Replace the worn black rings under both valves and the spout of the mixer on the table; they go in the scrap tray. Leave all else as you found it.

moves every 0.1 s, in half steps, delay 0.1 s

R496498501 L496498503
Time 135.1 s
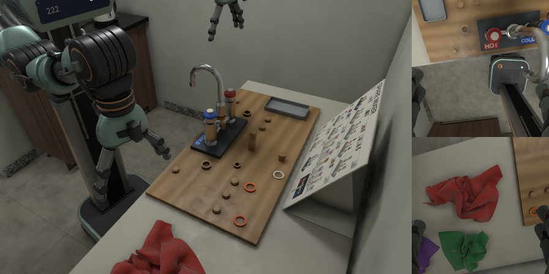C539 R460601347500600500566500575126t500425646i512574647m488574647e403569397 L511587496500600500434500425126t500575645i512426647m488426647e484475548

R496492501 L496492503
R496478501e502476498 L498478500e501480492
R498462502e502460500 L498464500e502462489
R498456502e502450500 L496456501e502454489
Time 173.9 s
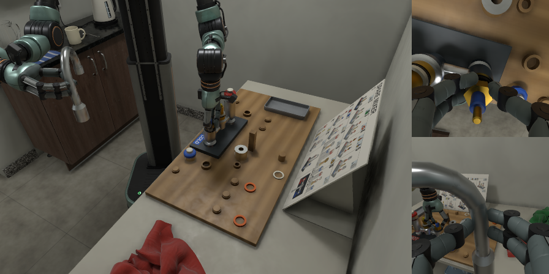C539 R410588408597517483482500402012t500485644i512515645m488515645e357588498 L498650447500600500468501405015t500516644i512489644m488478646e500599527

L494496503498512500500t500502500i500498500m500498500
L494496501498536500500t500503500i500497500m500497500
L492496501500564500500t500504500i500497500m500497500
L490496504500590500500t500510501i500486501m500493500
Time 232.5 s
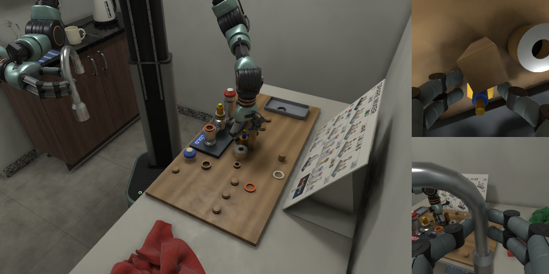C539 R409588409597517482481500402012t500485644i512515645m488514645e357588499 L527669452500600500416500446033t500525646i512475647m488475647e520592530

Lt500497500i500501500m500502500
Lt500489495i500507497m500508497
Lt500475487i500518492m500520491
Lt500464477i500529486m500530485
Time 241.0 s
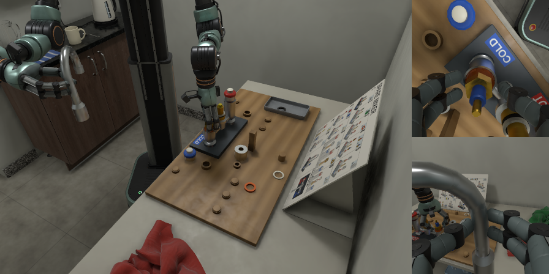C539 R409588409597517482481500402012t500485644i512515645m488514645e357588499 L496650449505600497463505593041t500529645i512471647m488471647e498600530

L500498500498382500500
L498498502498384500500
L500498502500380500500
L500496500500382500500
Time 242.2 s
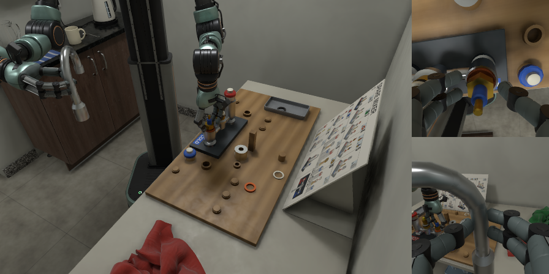C539 R409588409597517482481500402012t500485644i512515645m488514645e357588499 L496649448502600507433506426041t500529645i512471647m488471647e498599524

L500498502500504500500t500496500i500504500m500504500
L501498504500506500500t500488500i500512500m500512500
L501498504500506500500t500489500i500512500
L500498502500506500500t500490497i500508498m500508498
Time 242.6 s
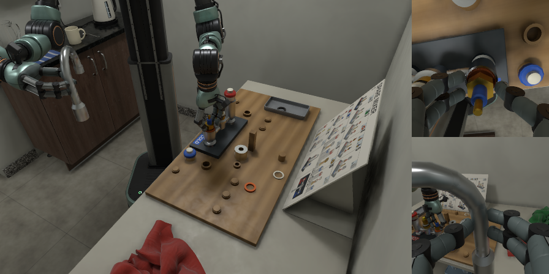C539 R409588409597517482481500402012t500485644i512515645m488514645e357588499 L496649448502600507431506428029t500523646i512477647m488477647e498599524

L500498502500506500500t500479490i500515494m500515494
L501498504500510500500t500474486i500517492m500519491
L501498504500532500500t500471485i500519492m500521491
L501496506500560500500t500467481i500522490m500525488
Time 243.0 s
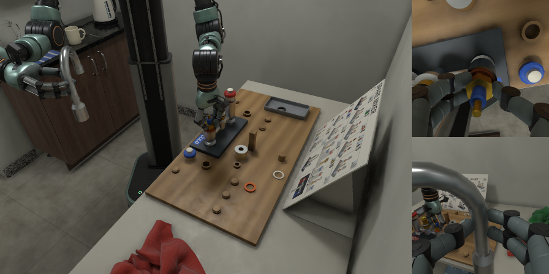C539 R409588409597517482481500402012t500485644i512515645m488514645e357588499 L496650448502600506423506437020t500519644i512483645m488481646e498599524

L501496506500590500500t500467480m500527487
L501496506500606500500t500464479i500525489m500529486
L501496506500618500500
L503496506500620500500
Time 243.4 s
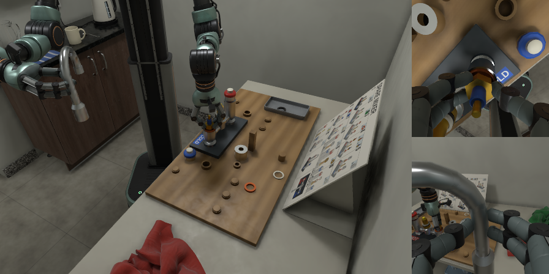C539 R409588409597517482481500402012t500485644i512515645m488514645e357588499 L496650448505600504400506492020t500519644i512484645m488481646e496600525

L503496506500620500500
L503496506500620500500
L505496505500620500500
L505496503500618500500
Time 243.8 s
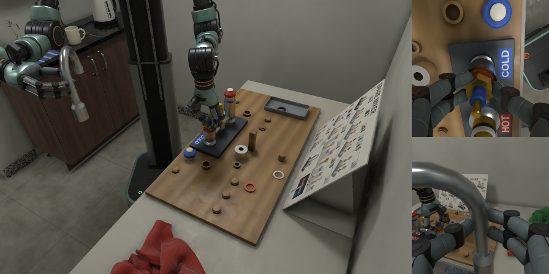C539 R409588409597517482481500402012t500485644i512515645m488514645e357588499 L495650448506600499429506570019t500519644i512484645m488481646e496600528

L505496503500620500500
L505496503500618500500
L506496501500620500500
L504496501500620500500
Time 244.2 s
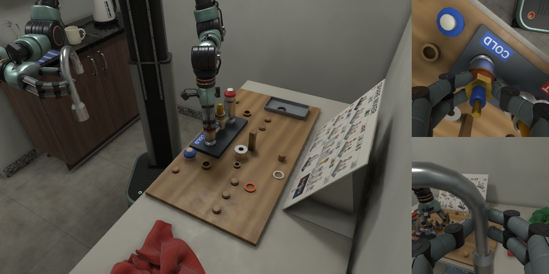C539 R409588409597517482481500402012t500485644i512515645m488514645e357588499 L496650449503600495507505600019t500519644i512484645m488481646e499600531

L504496499498620500500
L504496499498618500500
L504496499500618500500
L502496498500618500500
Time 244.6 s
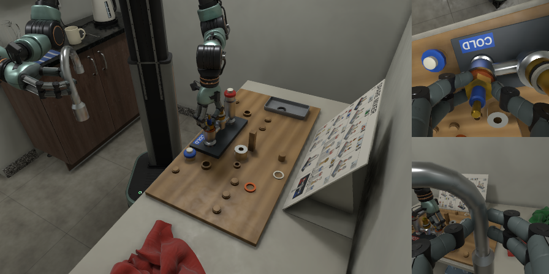C539 R409587409597517482481500402012t500485644i512515645m488514645e357588499 L496650449497600494580506560019t500519644i512484645m488481646e503599532

L502496498500620500500
L500496498498620500500
L500496498498618500500
L498496498500618500500
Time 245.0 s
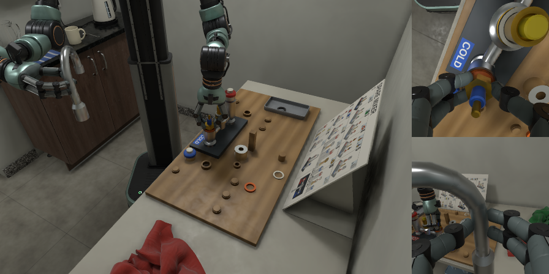C539 R409587409597517482481500402012t500485644i512515645m488514645e357588499 L496650449493600499595506469019t500519644i512483645m488481646e505598529

L498496500500618498500
L498496500498616500500
L496496501500606500500t500466480i500524489m500530486
L496496503500590500500
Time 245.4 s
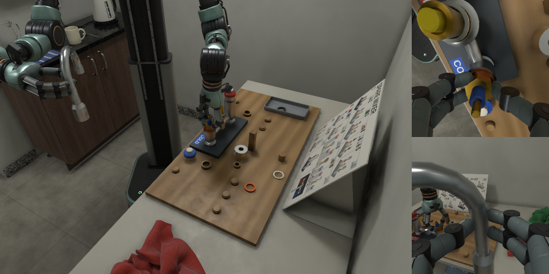C539 R409588409597517482481500402012t500485644i512515645m488514645e357588499 L496650448494600503550506413019t500519644i512483645m488481646e504598526

L496496503500554500500
L499496504498522500500
hold
hold
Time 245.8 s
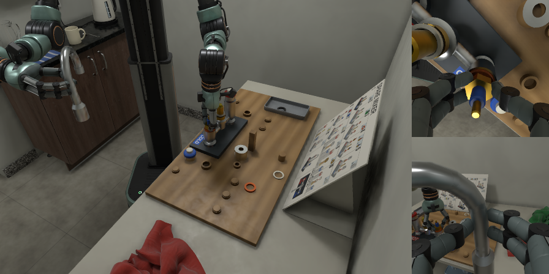C539 R409588409597517482481500402012t500485644i512515645m488514645e357588499 L496650448496600505518506402019t500519644i512484645m488481646e502598525

L499496504500496500500t500473487i500518493m500523491
L499496504500494500500t500490497i500506498m500508498
L499496504500494500500t500501500i500499500m500499500
L499496504500488500500t500502500i500498500m500498500
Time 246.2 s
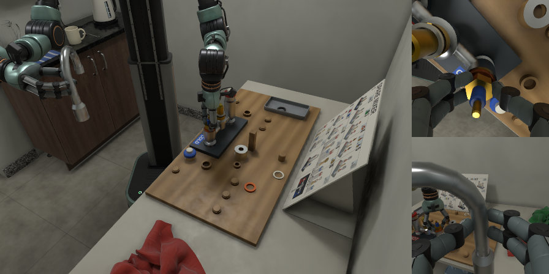C539 R409588409597517482481500402012t500485644i512515645m488514645e357588499 L496650448495600505520506402021t500520645i512483645m488480646e502598525

L498496502500464500500t500503500i500497500m500497500
L498498502500434500500t500503500i500496500m500496500
L500498502500410500500t500507500i500491501m500494500
L501498504500396500500t500506500i500490501
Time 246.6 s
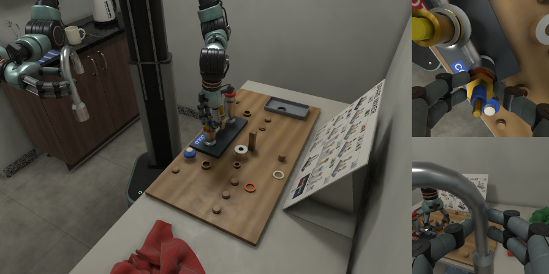C539 R409588409597517482481500402012t500485644i512515645m488514645e357588499 L496650448494600503559506419031t500525645i512478646m488476646e504598526

L501498504500386500500m500496500
L499498504500382498500i500497500
L499496504500382500500
L499498504500380500500
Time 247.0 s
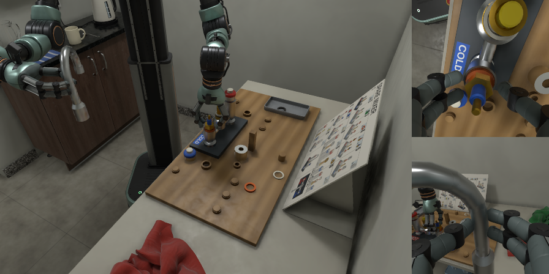C539 R409588409597517482481500402012t500485644i512515645m488514645e357588499 L496650448494600497599506490040t500529645i512471646m488472646e505599530

L501498504500382500500
L499498504500380500500
L499498504500382500500
L496498503500380500500
